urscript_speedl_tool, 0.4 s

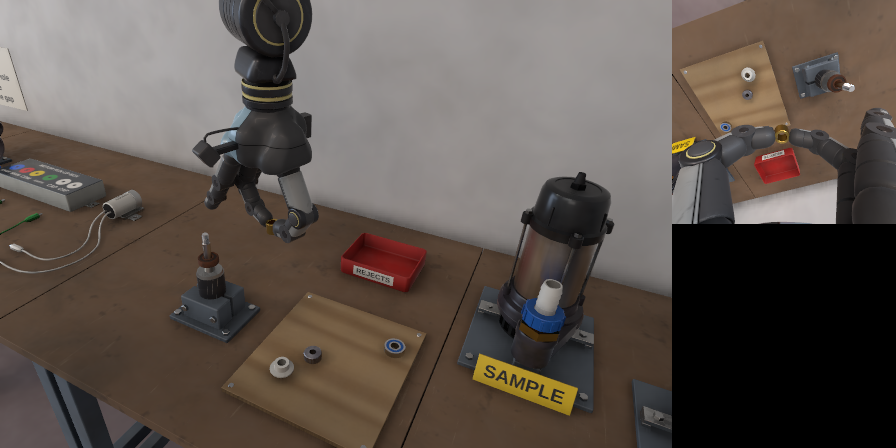R -81 320 547, -2 100 5, -69 -5 73, 15, tips 0 -23 158, 30 111 168, 0 16 160, -30 112 167. Camera 1274, 1 50 87, 100 -3 0

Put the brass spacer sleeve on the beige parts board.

speedl(in_tool([-0.086, -0.170, 0.130, 0.04, -0.13, -0.01]), a=5)
rq_move(255)
set_thumb([0.000, 0.000, 0.000])
set_index([0.000, 0.000, 0.000])
set_middle([0.000, 0.000, 0.000])
set_ring([0.000, 0.000, 0.000])
